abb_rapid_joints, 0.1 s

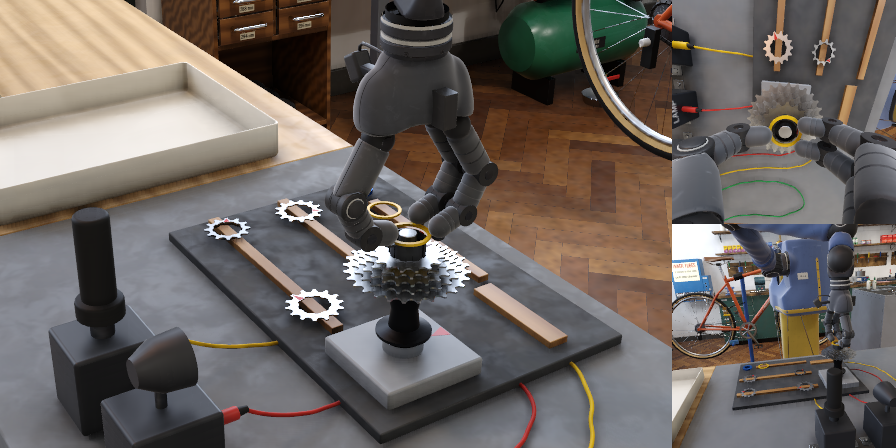R joints 114 25 -120 87 -72 23 -26, 869 -166 156, -1 0 -100, -100 8 1, 28, tips 0 -26 158, 15 25 160, -15 24 160. Torso joints 680. Camera 1470 461 630, -56 -68 -47, -78 63 1
MoveAbsJ [114.0,25.5,-120.3,87.0,-71.9,22.5,-26.0], vmax, fine, tool0;
g_MoveTo 27.9;
Set_thumb [0.0,-25.9,158.5];
Set_index [15.2,24.7,160.1];
Set_middle [-15.2,24.2,160.0];
Set_torso [680.0];

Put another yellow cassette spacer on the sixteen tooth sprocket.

MoveAbsJ [113.9,25.5,-120.3,87.0,-71.8,22.3,-26.0], vmax, fine, tool0;
g_MoveTo 13.1;
Set_thumb [0.0,-23.7,157.5];
Set_index [15.2,22.6,158.8];
Set_middle [-15.2,22.4,159.0];
